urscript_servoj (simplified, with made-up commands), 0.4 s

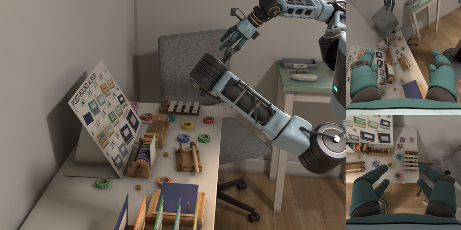R joints 71 119 -52 134 -95 64 -59, 407 -449 319, 66 -18 -73, -15 -98 12, 62, tips 19 -39 131, 19 40 131, -19 40 131, -19 -40 131. L joints 74 34 -44 75 122 -92 7, 510 78 361, -20 -85 -48, -82 42 -40, 112, tips 19 66 131, 19 -66 131, -19 -66 131, -19 66 131. Torso joints 684. Base. Camera 665 1251 814, -3 -91 -42, -100 3 0
right: servoj([1.2367, 2.0727, -0.9037, 2.3473, -1.6610, 1.1112, -1.0358])
right: rq_move(112)
right: set_thumb([0.019, -0.039, 0.131])
right: set_index([0.019, 0.040, 0.131])
right: set_middle([-0.019, 0.040, 0.131])
right: set_ring([-0.019, -0.040, 0.131])
left: servoj([1.2839, 0.5928, -0.7607, 1.3171, 2.1251, -1.6136, 0.1171])
left: rq_move(0)
left: set_thumb([0.019, 0.066, 0.131])
left: set_index([0.019, -0.066, 0.131])
left: set_middle([-0.019, -0.066, 0.131])
left: set_ring([-0.019, 0.066, 0.131])
set_torso([0.684])
set_base([0.000, 0.000, 0.0000])

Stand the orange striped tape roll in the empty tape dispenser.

right: servoj([1.1478, 1.9701, -0.9509, 2.3635, -1.8434, 1.0590, -0.8861])
right: rq_move(136)
right: set_thumb([0.019, -0.037, 0.131])
right: set_index([0.019, 0.036, 0.131])
right: set_middle([-0.019, 0.036, 0.131])
right: set_ring([-0.019, -0.036, 0.131])
left: servoj([1.2828, 0.5944, -0.7598, 1.3205, 2.1262, -1.6131, 0.1184])
